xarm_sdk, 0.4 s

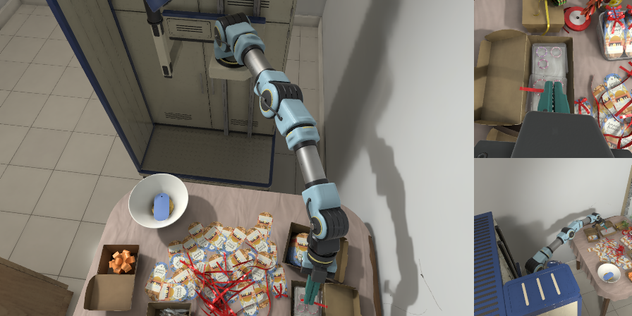R 471 -955 98, -2 -56 -83, -100 5 -1, 1. Camera 297 -1105 1003, -7 53 -85, 99 13 0
arm.set_servo_cartesian([471.0, -955.4, 97.9, -179.6, -34.1, -93.2])
arm.set_gripper_position(11)

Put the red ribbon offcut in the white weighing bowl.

arm.set_servo_cartesian([464.6, -952.1, 106.8, -179.8, -33.5, -93.1])
arm.set_gripper_position(0)
